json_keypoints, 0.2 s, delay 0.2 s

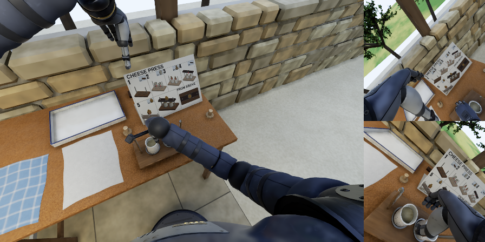R 506 46 143, 0 -2 -100, 97 26 0, 51, tips 15 13 124, 21 80 125, 4 79 126, -13 80 122, -27 82 109. L 566 64 513, 0 0 -100, -100 0 0, 96, tips 15 12 123, 21 -106 124, 4 -106 125, -13 -107 122, -28 -104 102. Base. Camera 122 -13 754, 58 -11 -81, -19 -98 0
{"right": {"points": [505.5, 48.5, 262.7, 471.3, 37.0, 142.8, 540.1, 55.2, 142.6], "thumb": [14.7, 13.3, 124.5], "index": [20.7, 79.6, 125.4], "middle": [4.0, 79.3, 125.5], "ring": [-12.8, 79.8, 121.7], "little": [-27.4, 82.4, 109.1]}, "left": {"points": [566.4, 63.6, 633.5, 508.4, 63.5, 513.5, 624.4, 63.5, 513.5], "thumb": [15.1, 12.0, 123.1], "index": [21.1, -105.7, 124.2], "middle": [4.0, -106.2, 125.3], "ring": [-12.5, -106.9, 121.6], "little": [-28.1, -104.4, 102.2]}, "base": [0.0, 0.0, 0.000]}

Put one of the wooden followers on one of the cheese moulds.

{"right": {"points": [537.9, -13.7, 321.1, 509.6, -29.5, 201.5, 569.2, -13.8, 201.2], "thumb": [15.3, 19.7, 124.0], "index": [20.7, 73.1, 125.0], "middle": [4.2, 74.4, 125.0], "ring": [-12.8, 76.3, 121.7], "little": [-27.4, 78.5, 109.2]}, "left": {"points": [566.5, 63.1, 633.5, 508.5, 63.1, 513.5, 624.5, 63.2, 513.5]}}
